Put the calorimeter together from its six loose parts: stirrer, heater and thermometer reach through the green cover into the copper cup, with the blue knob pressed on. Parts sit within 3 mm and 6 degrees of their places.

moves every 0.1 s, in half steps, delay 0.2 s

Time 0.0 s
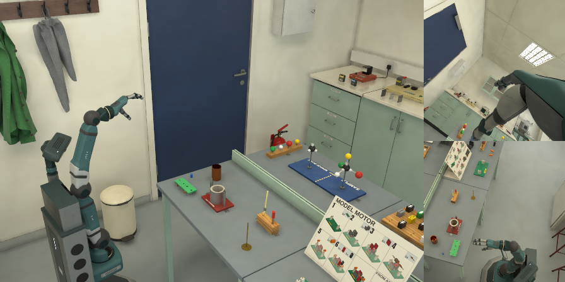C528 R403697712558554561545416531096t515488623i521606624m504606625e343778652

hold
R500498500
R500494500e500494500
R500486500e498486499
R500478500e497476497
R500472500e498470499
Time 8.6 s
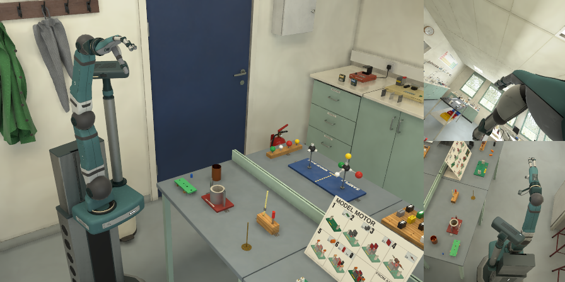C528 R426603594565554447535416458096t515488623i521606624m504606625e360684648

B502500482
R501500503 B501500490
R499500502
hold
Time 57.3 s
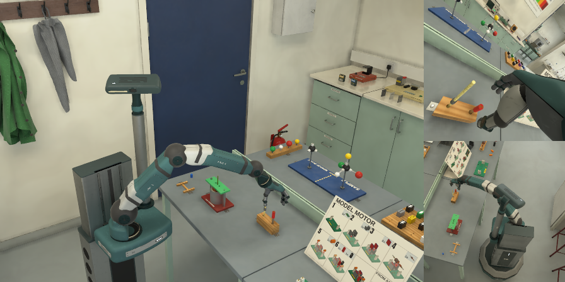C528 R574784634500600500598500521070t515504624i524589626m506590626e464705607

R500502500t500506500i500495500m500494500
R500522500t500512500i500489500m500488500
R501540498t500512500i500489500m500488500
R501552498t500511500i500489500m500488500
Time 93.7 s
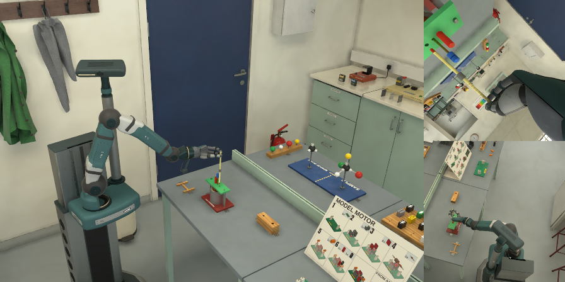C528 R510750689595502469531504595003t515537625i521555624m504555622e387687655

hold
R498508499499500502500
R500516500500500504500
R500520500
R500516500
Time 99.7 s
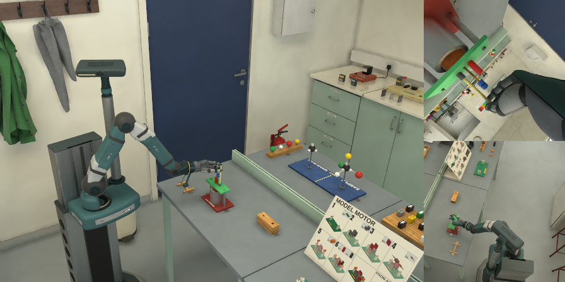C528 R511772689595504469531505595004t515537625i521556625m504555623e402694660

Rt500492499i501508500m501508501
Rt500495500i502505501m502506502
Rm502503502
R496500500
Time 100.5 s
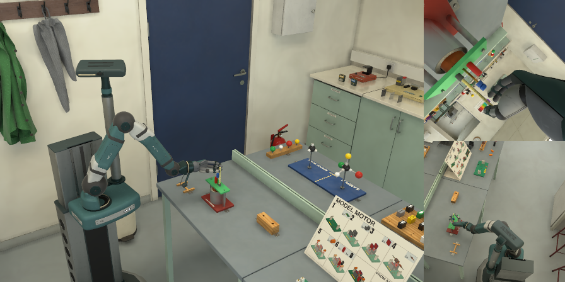C528 R508772690595504470530505595019t515529625i523563625m506563625e401694660

R439442519500492500500
R444436517500492500500
R459448513500494500500
R474464508
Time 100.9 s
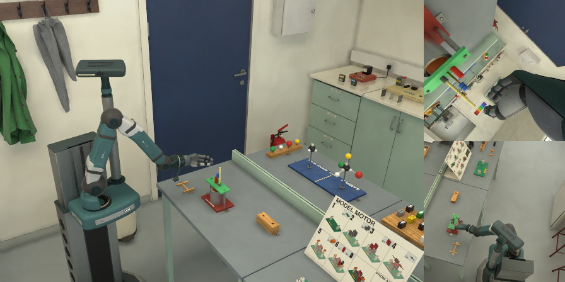C528 R496762693597503475524505597019t515529625i523563625m506564625e389688657

R489484504500498500500
hold
hold
R500500500
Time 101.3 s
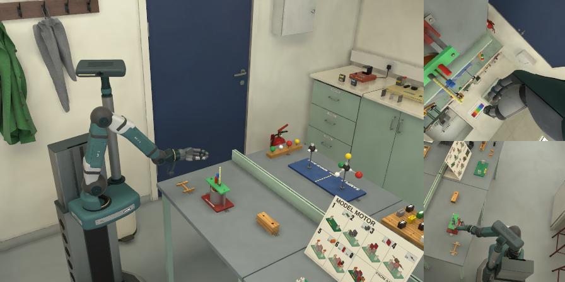C528 R492756695597503478522505597019t515529625i523563625m506564625e379685654

hold
hold
hold
hold
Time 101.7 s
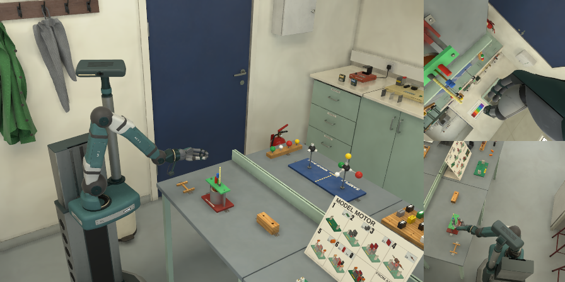C528 R492756695597503478522505597019t515529625i523563625m506564625e379685654

hold
hold
hold
hold
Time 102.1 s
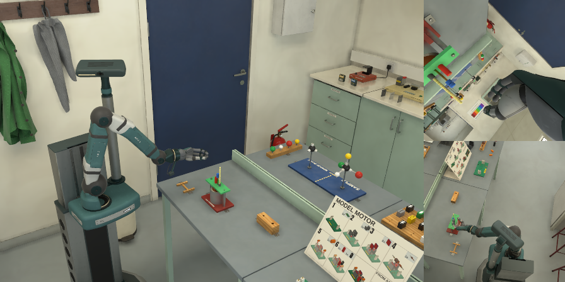C528 R492756695597503478522505597019t515529625i523563625m506564625e379685654

done
